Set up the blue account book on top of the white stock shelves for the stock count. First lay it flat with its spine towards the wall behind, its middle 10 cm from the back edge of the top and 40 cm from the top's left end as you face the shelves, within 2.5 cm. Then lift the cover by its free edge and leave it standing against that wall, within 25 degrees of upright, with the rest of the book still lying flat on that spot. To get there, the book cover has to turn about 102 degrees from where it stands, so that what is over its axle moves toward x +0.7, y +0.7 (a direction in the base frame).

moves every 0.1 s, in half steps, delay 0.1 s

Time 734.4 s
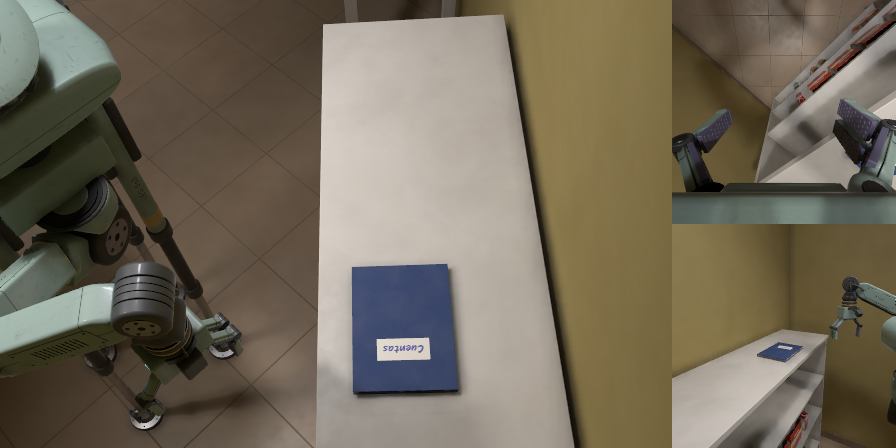C558 R434752343500600500571500571120e354733345

hold
R506500502498506498500
R518500505496516496500
R537498510492532492500
R559498517487552487500
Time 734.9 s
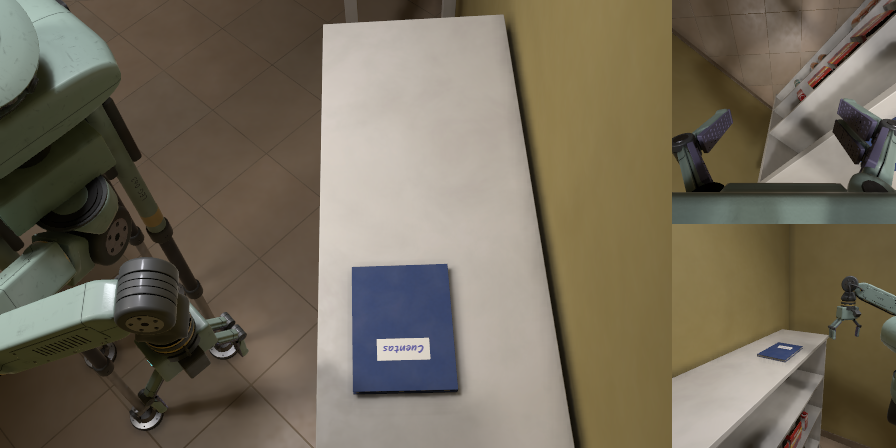C558 R436752344502600498576500565120e354733346

R575494523487566481500e531474511
R581492526491572474500e544496496
R585492528495574468500e551514484
R585492530500572464500e549516484
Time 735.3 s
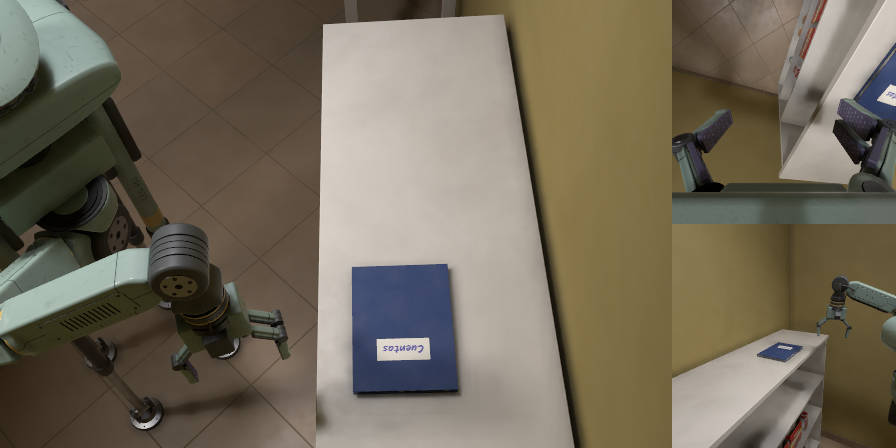C558 R451751348512598487597491524120e361728347

R586490532506572460500e549520484
R584492532512570459500e547522486
R584494534518566459500e551532482
R582496536524564457500e545530484
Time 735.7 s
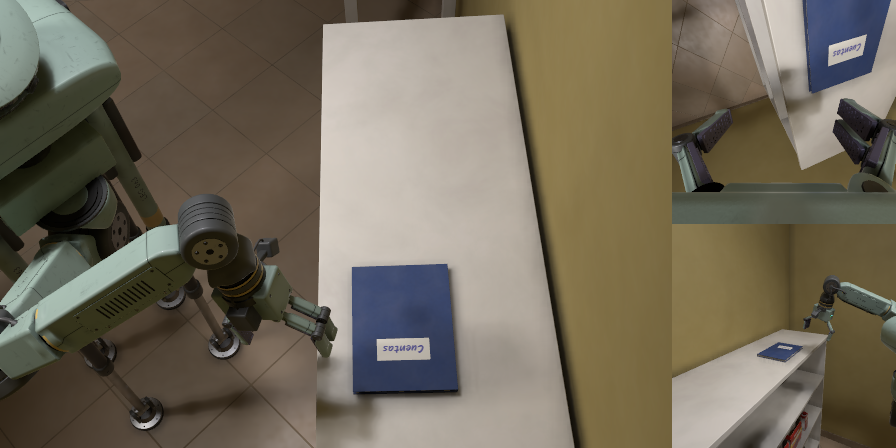C558 R469749355530593481590466474120e371732344

R582498538530562457500e547540482
R580502536536560458500e541536486
R578508536542556462500
R578512540548554462500
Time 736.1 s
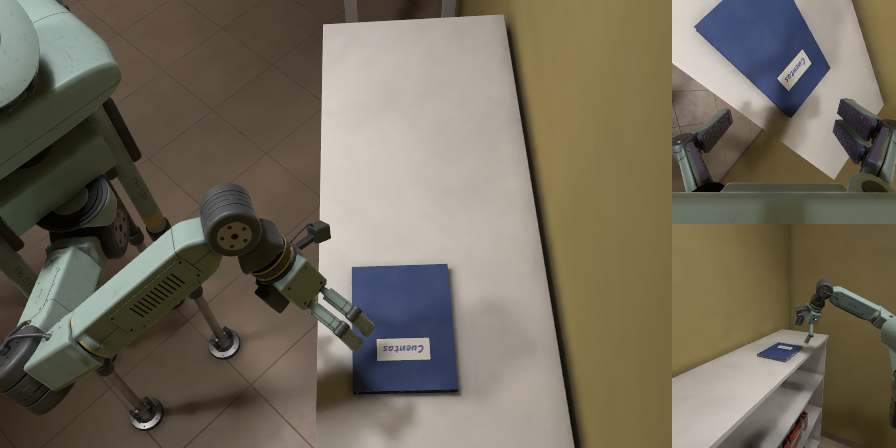C558 R486749362549586484556455431120e382738341

R572514539548546466500
R568518537551542470500
R556520531547534476500
R543518526539528480500
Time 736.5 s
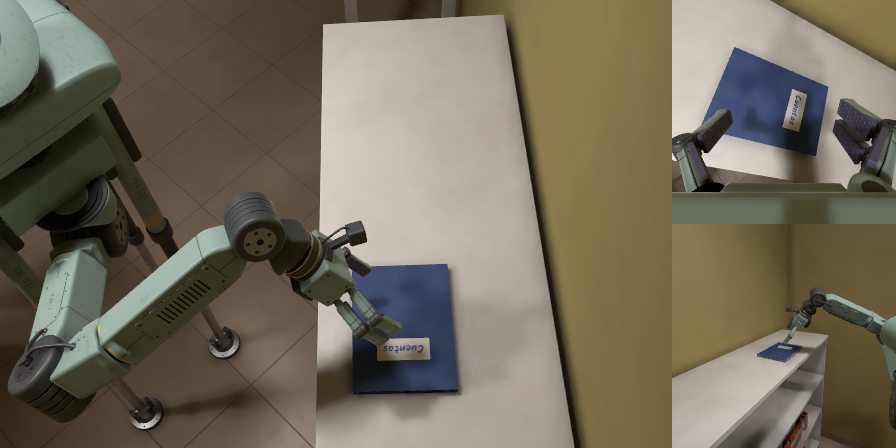C558 R500752370563577494521475406120e387743340

R531514519529520487500
R521510511520512493500
R510506506510504496500
hold
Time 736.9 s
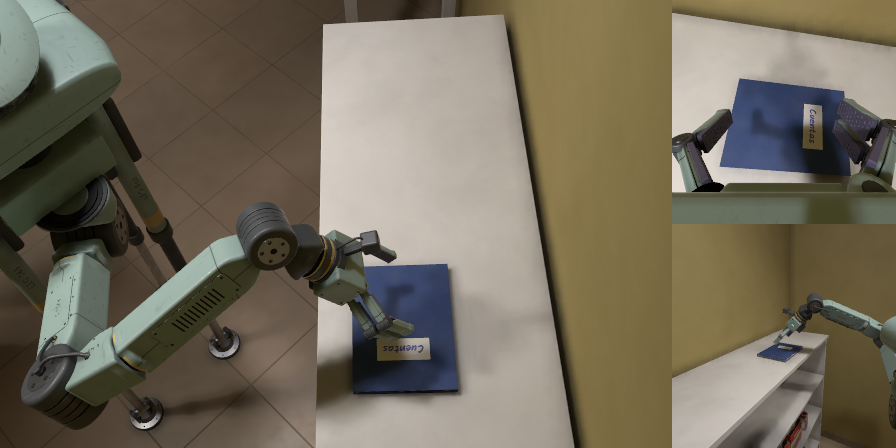C558 R506755374569573499507492401120e390748339

R500500500
R500500500500500500500
hold
R500508496
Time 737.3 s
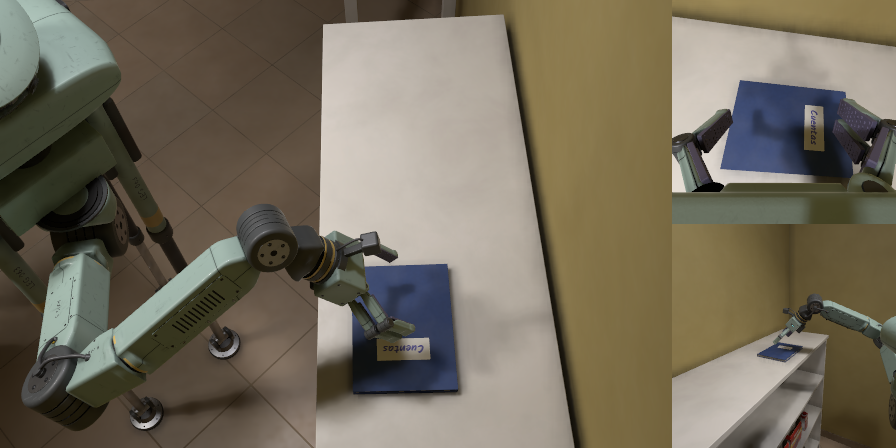C558 R507755374569572500507493401120e390749338

R503518488500500496500
R507538482501500488500
R507556476501500478500
R505556482499498478500e465572476
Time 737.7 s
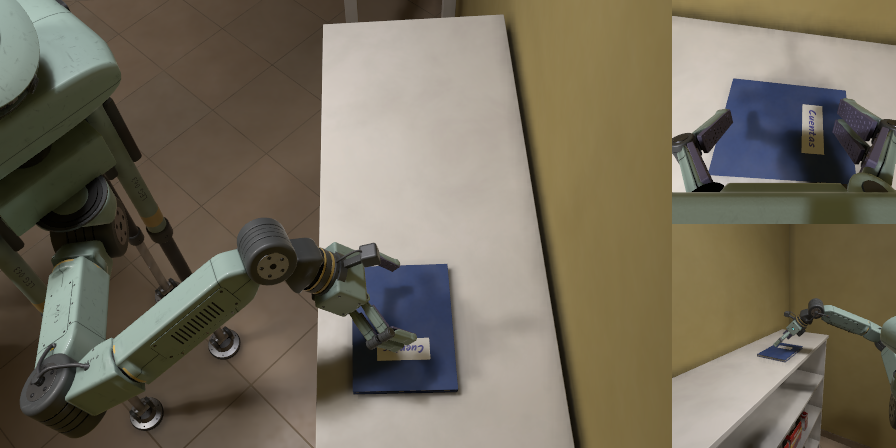C558 R507760371573568500507493401120e388752337

R502542492499498486500
R500530500
R500522498
R500516498
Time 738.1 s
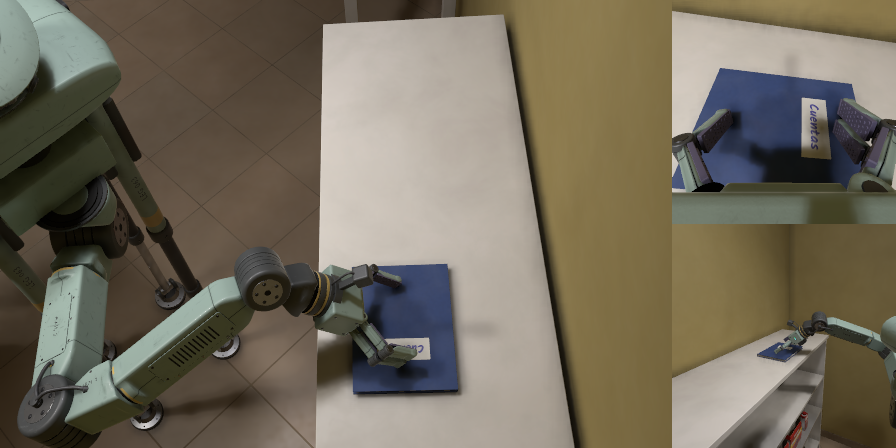C558 R508769370579561500507491401120e383763333

R500514498
hold
hold
R504512508
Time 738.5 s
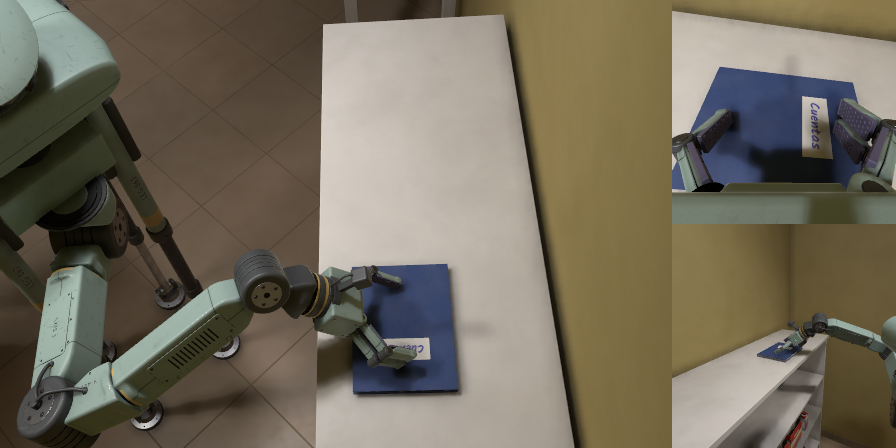C558 R508769369580561501507492401120e383764333

R509512518
R518512539
R529512559
R538510578
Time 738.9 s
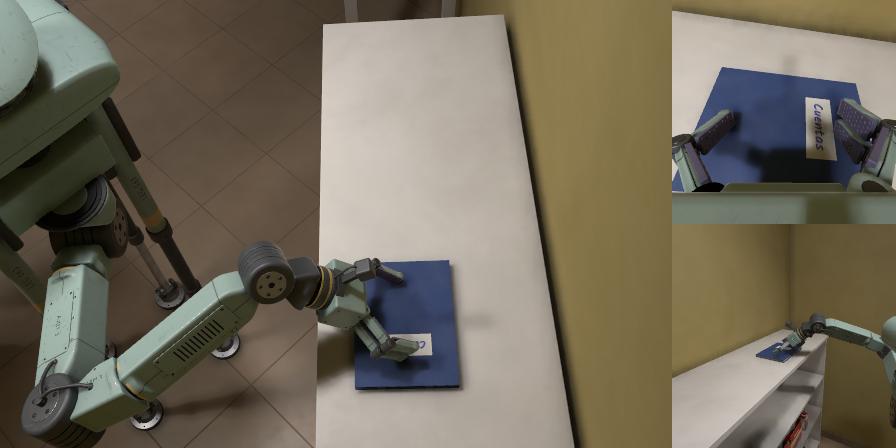C558 R510769374579561500507491401120e385763334

R542510588
R546510596
R549510600
R547510600
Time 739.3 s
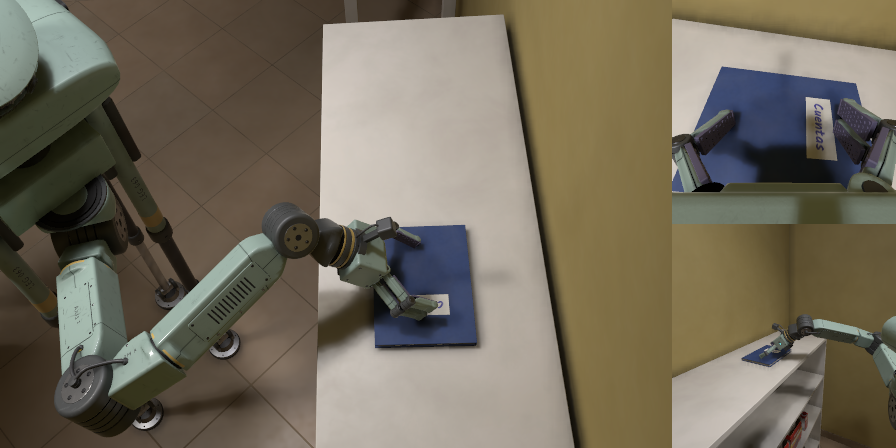C558 R518769391579561500507491401120e398757338

R547510600
R547510602
R547510598
R547510600
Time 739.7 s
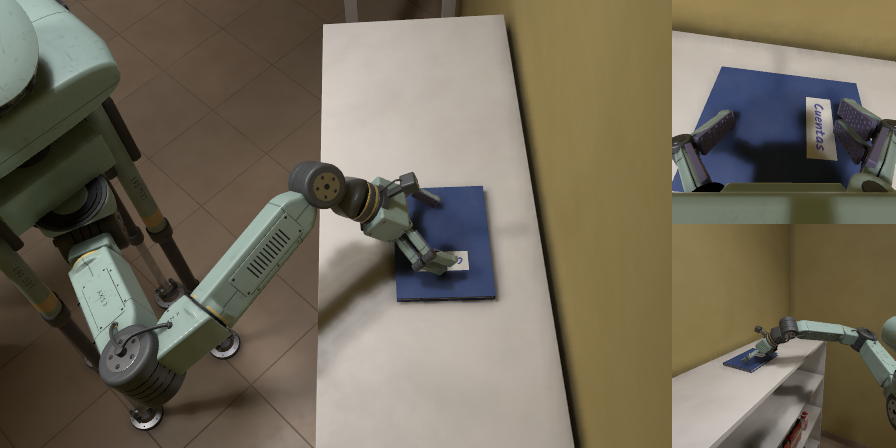C558 R527769411579561500507491401120e415752347

R547510600
R544510594
R540510586
R533510571
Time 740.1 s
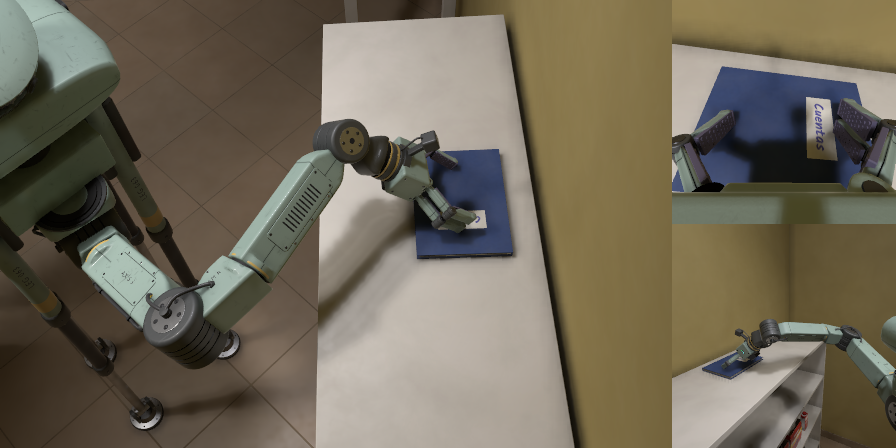C558 R536769429579561500507491401120e430748360

R527510559
R520510539
R513510525
hold
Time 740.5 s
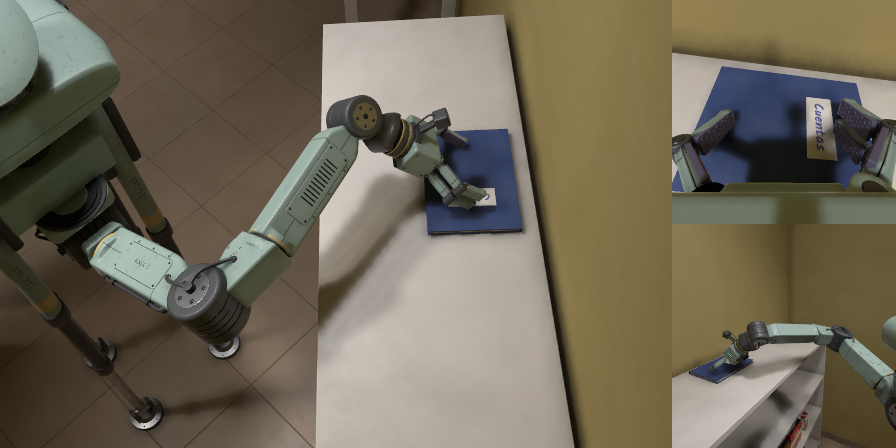C558 R540769439579561500507491401120e438747368

hold
R502510504
hold
R502506504502500502490
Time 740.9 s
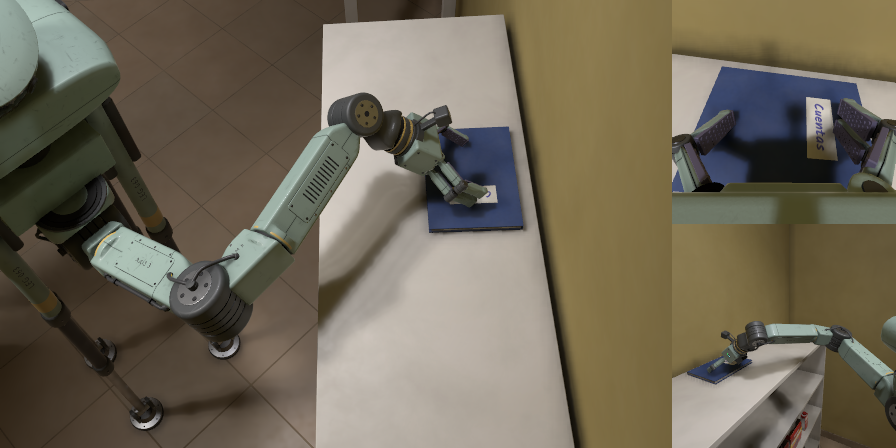C558 R541769440579561500507491401120e439747369

R498492504502500502490
R492474504500498500490
R478450501488486503460e496496496
R462436496472472505460e490490492
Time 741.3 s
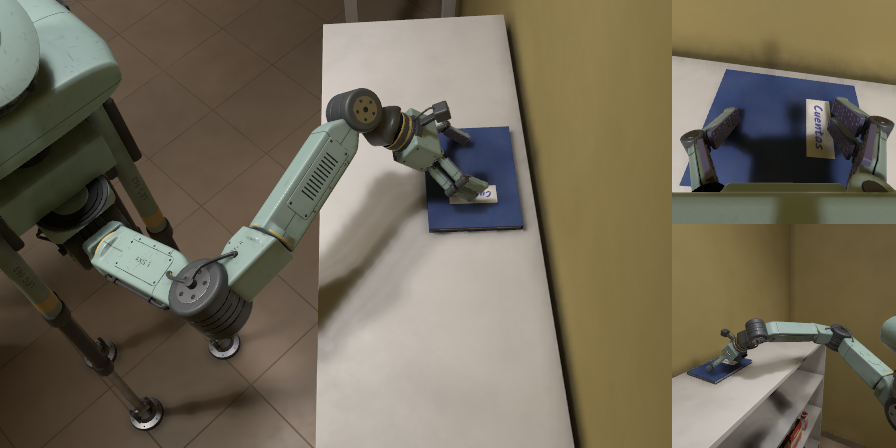C558 R540766441579562500508490401109e438746370

R454442494456458508460e492498490
R450456496444446509460e488492491
R458474498444448509460e490490494
R478490499468470505460
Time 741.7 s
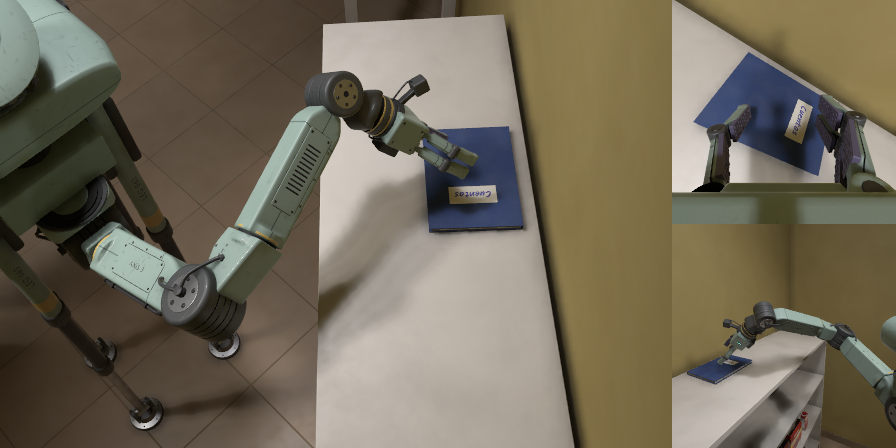C558 R530755440575567504539461417079e436745368

R494498500490490502460
R500502500500500500460
R500500500500500500500
R500500500
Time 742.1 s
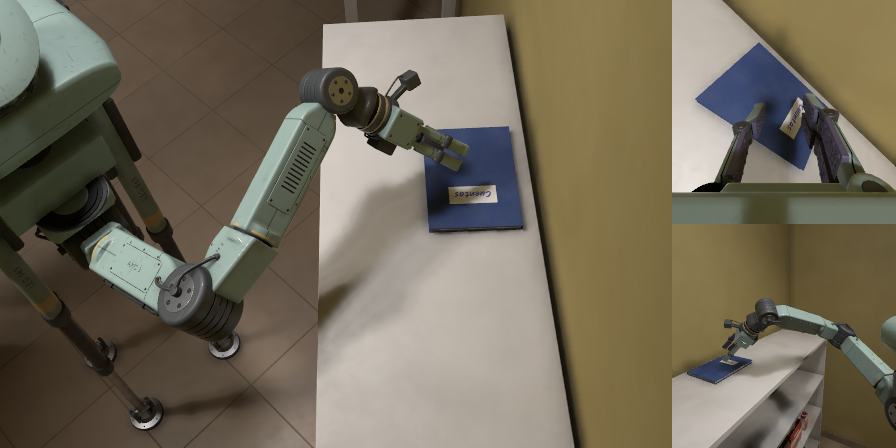C558 R528754440573568504546454424042e435744367

hold
hold
R488502499490490502500
R474506497476478503500
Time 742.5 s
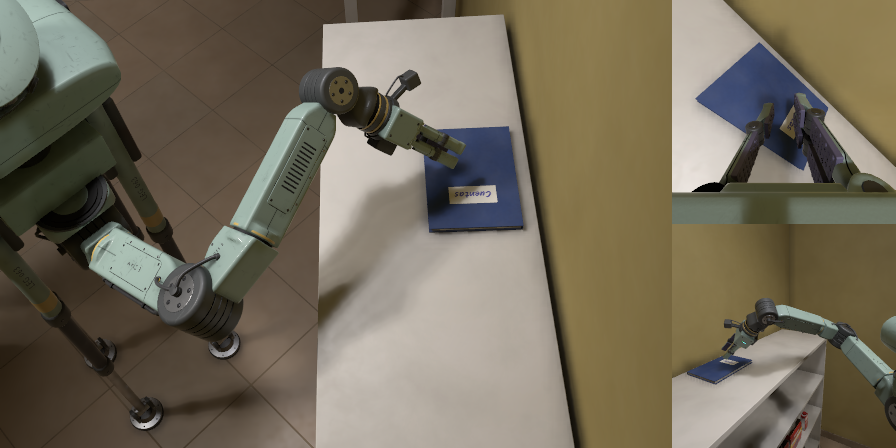C558 R528754440573568504547454425025e435744367

R464512496462464506500e497516488
R460518496454456508500e502520490
R466526496450450508500e498508492
R472526495448450508500e492492494
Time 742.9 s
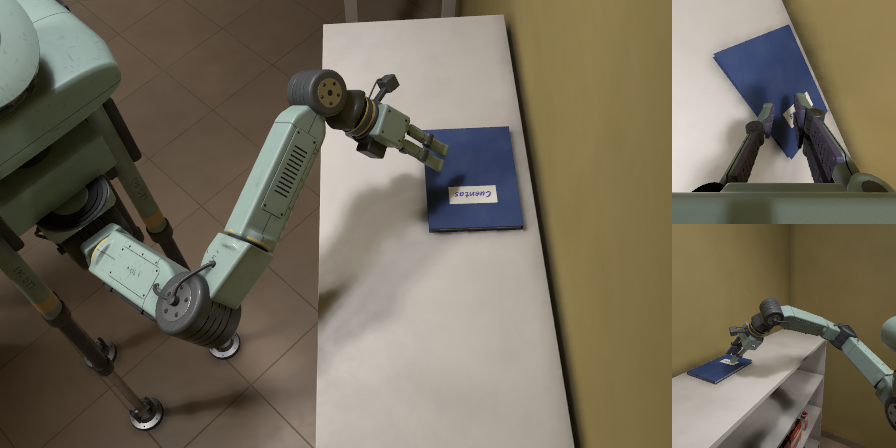C558 R521757439569572504566440455025e434746365

R480530497450454508500
R490530498460462508500
R496526500476478505500
R498520500490490502500
